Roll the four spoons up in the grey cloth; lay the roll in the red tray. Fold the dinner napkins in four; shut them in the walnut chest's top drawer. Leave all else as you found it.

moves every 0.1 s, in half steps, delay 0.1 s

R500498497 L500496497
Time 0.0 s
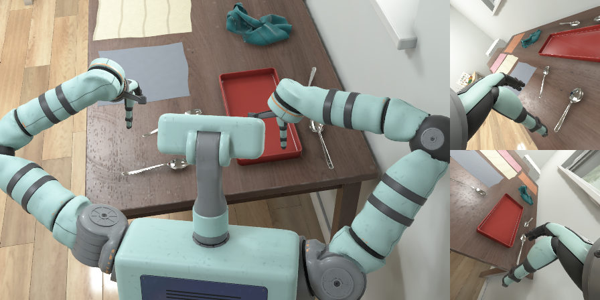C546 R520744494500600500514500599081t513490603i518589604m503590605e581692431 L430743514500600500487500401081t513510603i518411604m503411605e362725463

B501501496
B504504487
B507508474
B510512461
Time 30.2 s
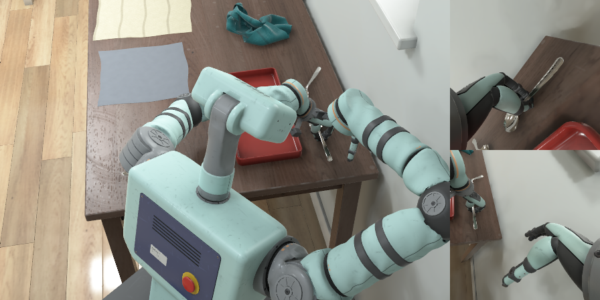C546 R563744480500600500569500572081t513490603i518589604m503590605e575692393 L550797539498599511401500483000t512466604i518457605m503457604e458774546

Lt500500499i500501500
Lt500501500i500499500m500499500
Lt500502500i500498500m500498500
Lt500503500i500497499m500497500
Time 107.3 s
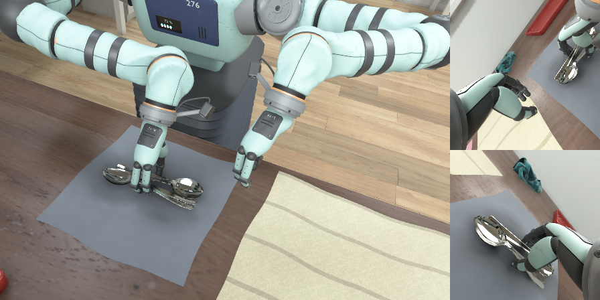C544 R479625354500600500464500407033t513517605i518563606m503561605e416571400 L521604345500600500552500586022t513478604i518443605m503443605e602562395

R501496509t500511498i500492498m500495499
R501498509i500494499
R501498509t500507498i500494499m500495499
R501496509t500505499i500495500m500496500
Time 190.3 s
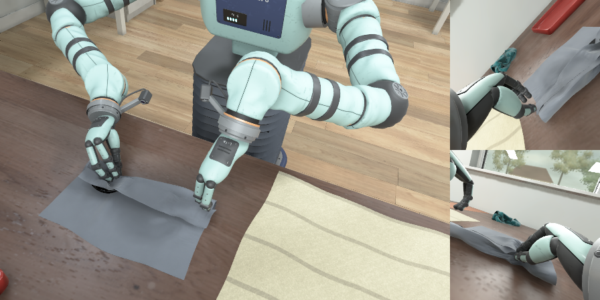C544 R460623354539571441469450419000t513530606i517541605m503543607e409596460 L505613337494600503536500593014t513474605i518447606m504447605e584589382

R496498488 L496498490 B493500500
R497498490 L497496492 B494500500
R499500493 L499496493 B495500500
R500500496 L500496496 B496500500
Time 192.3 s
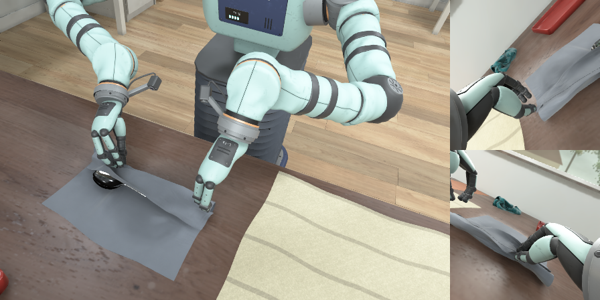C544 R462620360528586457467467412000t513530606i517541605m503540606e411582458 L505613337494600503536500593014t513474605i518447606m504447605e583589385

R506498513515504510500
R506500513518504509500
R503498514518504509500
R503498514515504510500
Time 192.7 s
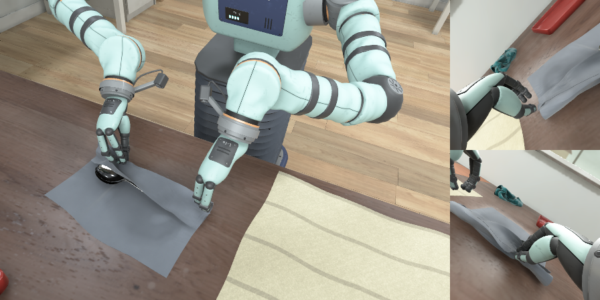C544 R462621363521592468466476409000t513530606i517541605m503540606e412577456 L505613337493600503536500593014t513474605i518447606m504447605e583589385

R503498514515504510500
R504498512516504509500
R504498510512502507500e512482486
R503498508509502506500
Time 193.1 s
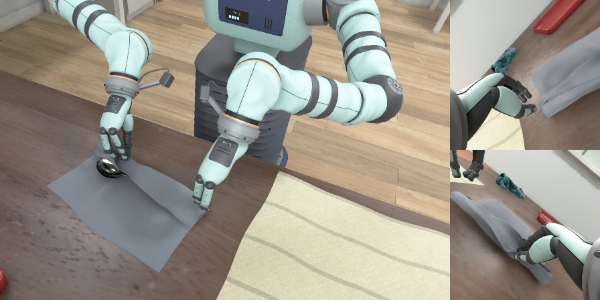C544 R463622366513597478465484408000t513530606i517541605m503540606e414573453 L505613337493600503536500593014t513474605i518447606m504447605e583589385

hold
R500498504502500501500
R501498503502500501500
hold
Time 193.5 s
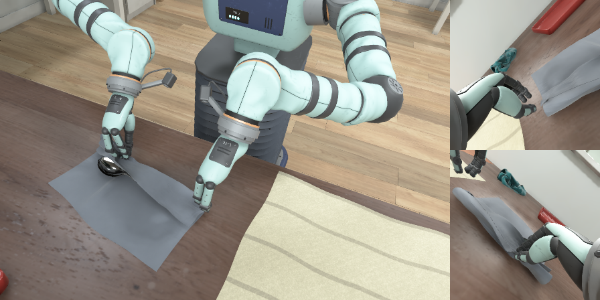C544 R463622367511598481465486407000t513530606i517541605m503540606e415571452 L505613337493600503536500593014t513474605i518447606m504447605e583589385

hold
R500498504 L499496504t500499500i500501500m500501500
R500500504502500501500t501510496i501496498m500499498 L495498502
R500502506506500502500t500502498i501506501m500507500 L492498503499500497500
R499502508507500503500t500496499i501511500m500512500 L490500504
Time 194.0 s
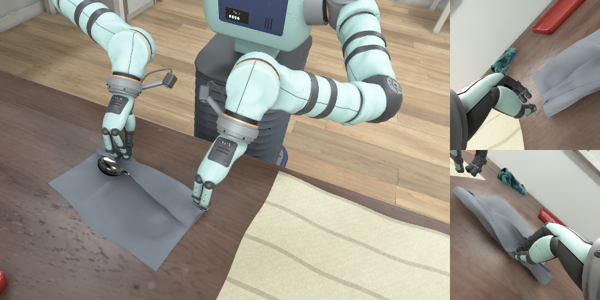C544 R463622367511598482465487407000t513530605i517542605m503541605e415571451 L504613337493600503536500593013t513473605i518448606m504448605e583589385

R497496507507502505500t500496499i500513500m500512500 L492500503499500497500
R497492507505502504500i500512500m500507500 L495498502497500497500
R495490507506500502500i500505499 L495498502
R495488507506500502500i500501500 L495498502499500497500
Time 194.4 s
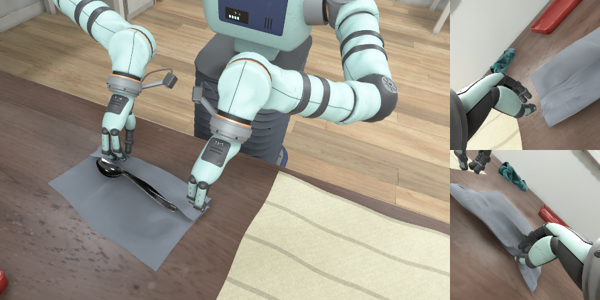C544 R462622368508599487464490407013t513527604i518553605m503552605e416569451 L502614338496600502536500593012t513473605i518448606m504448605e580588385

R495486507505500504500i500498499 L495498502
R495486507505500504500i500499500 L495500502499500497500
R495488507505500504500i500499500 L495500502
R494488504505500504500 L497498503
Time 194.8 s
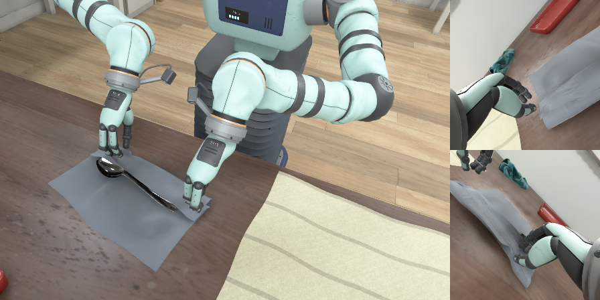C544 R461620370506599491465493407014t513526604i518553605m503553605e416567451 L501614337498600501536500593012t513473605i518448606m504448605e578588385

R494486504506500502500 L497498503
R493488506504500501500 L499498504499500497500
R493488506503500503500 L499498502
R493488506505500504500 L497498501
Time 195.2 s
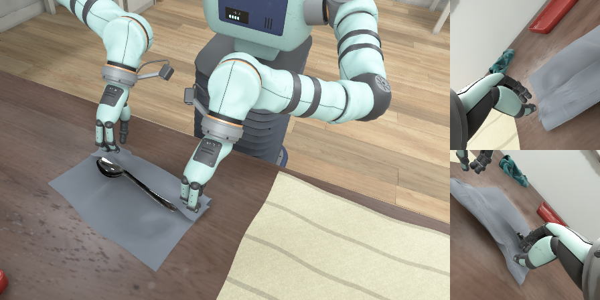C544 R459618370504600494465496407014t513526604i518553605m503553605e416565451 L500614338499600501536500593012t513473605i518448606m504448605e577588385

R493488506 L497498503
R493488506504500501500 L499498504
R493488506506500502500 L499498504
R493490506505502504500 L499498502498500499500
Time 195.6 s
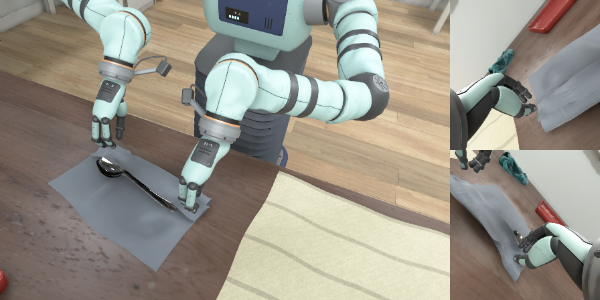C544 R457616371502600497465498406014t513526604i518553605m503553605e416563451 L499615338499600500536500593012t513473605i518448606m504448605e576588386

R494492504 L499498502
R497492503502500501500
hold
hold
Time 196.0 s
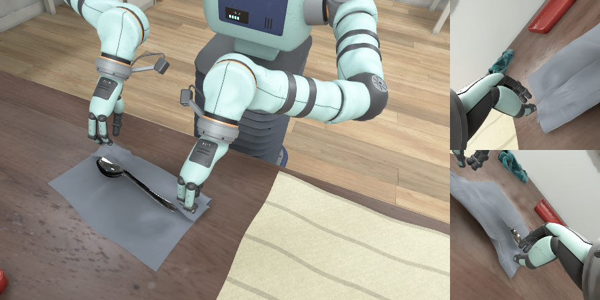C544 R456615372500600500464500407014t513526604i518553605m503553605e416562452 L499615338500600500536500593012t513473605i518448606m504448605e576588386

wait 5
R499500502t500504500i500496500m500495500 L502500505t500495500i500506500m500504500
R495504502 L504504506
R493508501i500495500m500495500 L505508509t500495500i500506500m500504500
R491512501t500503500i500495500m500495500 L504512510t499495500i500506499m500505500
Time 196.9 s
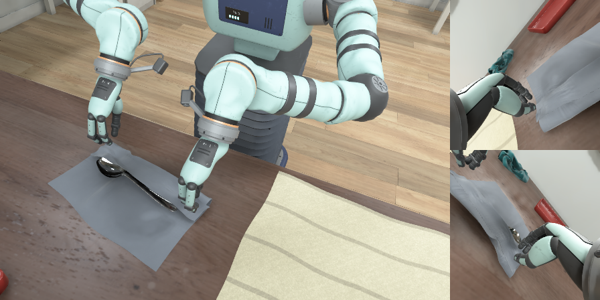C544 R455616372500600500464500407009t513528604i518550605m503549605e416562452 L499616338500600500536500593006t513470605i518452606m504451605e576589386

R491516501t499503500i500495500m500495500 L504514510t499495500
R491516501t499503500i500495500m500495500 L504516510t500495500m500505500
R495516502t500504500i500496500 L505518509t500497499m500501500
R497516503t500504500i500497500m500498500 L504516506t501495498i499504499m500501499
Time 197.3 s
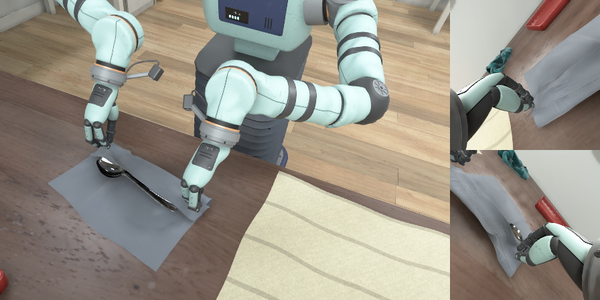C544 R453620372500600500464500407000t513532604i518545606m503544605e415565452 L500620340500600500536500593000t512466605i518457605m504456605e578591386

R499512504t500504500 L502510505t501495498i499505499m500501499
R500508504t500502500i500496499m500498500 L500508504
Rt500504499i500495498m500497499 Lm500501500
Ri500494498
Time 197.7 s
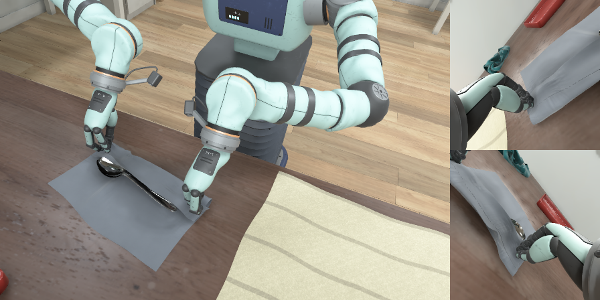C544 R452623372500600500464500407000t512534605i518543606m503542605e415567453 L500623340500600500536500593000t512464604i517457606m504457604e579593387

hold
hold
Rt501505498m500498499
hold
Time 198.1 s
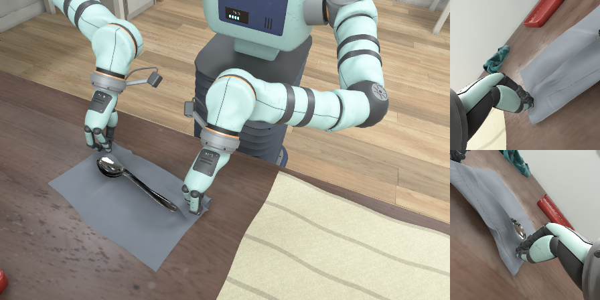C544 R452623372500600500464500407000t512534604i519541605m503540605e415567453 L500623340500600500536500593000t512465604i517457606m504457605e579593387

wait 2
R502498501t501505499
hold
L501498503
R499498502
hold
R501498503
Ri499496498 L502498501
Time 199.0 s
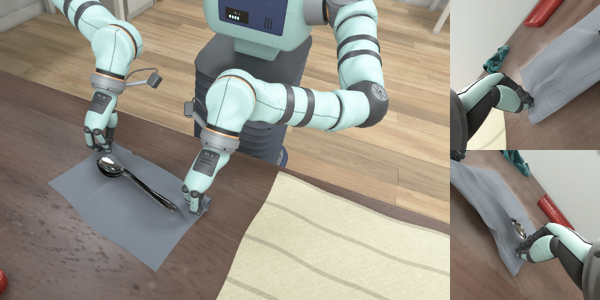C544 R452624372500600500464500407000t512534605i519541605m503540605e415567453 L500623340500600500536500593000t512465604i517458606m504457605e579593387

hold
R501498503
Rm501498500
R501498503
L501498503
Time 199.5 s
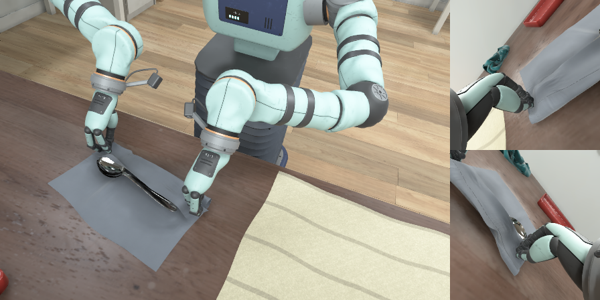C544 R452624372500600500464500407000t512534605i518541605m503540605e415567453 L500624340500600500536500593000t512465604i517458606m504457605e579593387

R502500501m500498499
hold
hold
hold
R501498503 L502496505
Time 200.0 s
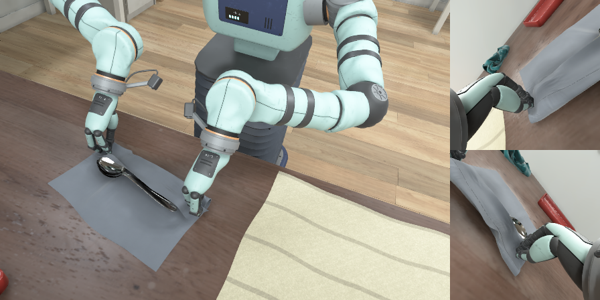C544 R452624372500600500464500407000t512534605i518541605m503539605e415567452 L500624340500600500536500593000t512465604i517458606m504457605e579594387

R502498505 L503498508
R503498508 L504498510
R504498510 L507498514
R504498510 L509498516
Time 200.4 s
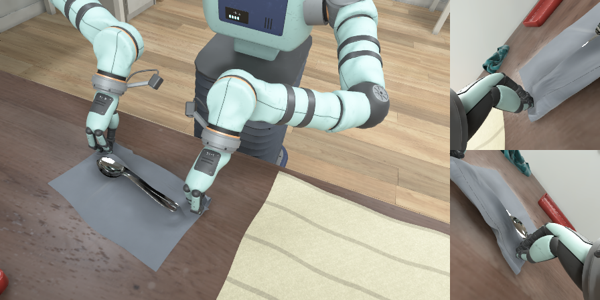C544 R453625373500600500464500407000t512534605i518541605m503539605e414567453 L501624342500600500536500593000t512465604i517458606m504457605e579594387

R504498510 L510498517
R506498511 L510498519
R506498513 L510500519
R504498512 L508500518
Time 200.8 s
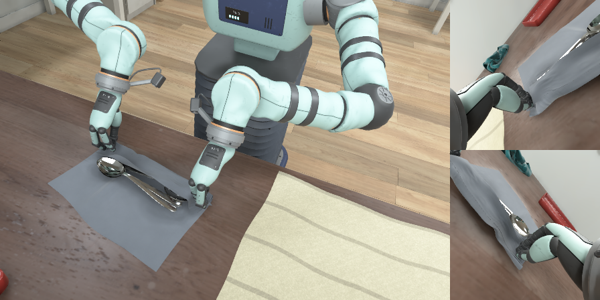C544 R454625375500600500464500407000t512534605i518541605m503539605e414567453 L503624345500600499536501593000t512465604i517457606m504457605e582595387

R504498510 L508500518
R506498511 L509500516
R506500511 L510498517
R504498510 L510498519
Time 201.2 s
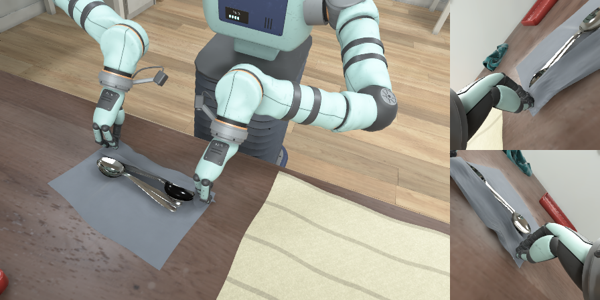C544 R455625377500600500464500407000t512534605i518541605m503539605e413567454 L504625349500600500536501593000t512465604i517457606m504457605e585596387

R504496510 L508500518
R506498511 L508500518
R506498511 L509500516
R504498512 L509500516
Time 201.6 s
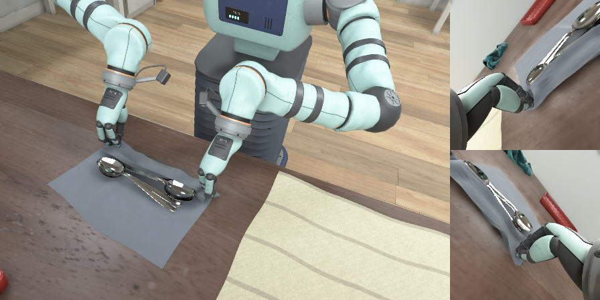C544 R456626379500600500464500407000t512534605i518541605m503539605e413567455 L506626352500600500536501593000t512465604i517457606m504457605e587597388

R504498512 L510500519
R506498511 L510500519
R506498511 L508500518
R504498510 L508500518
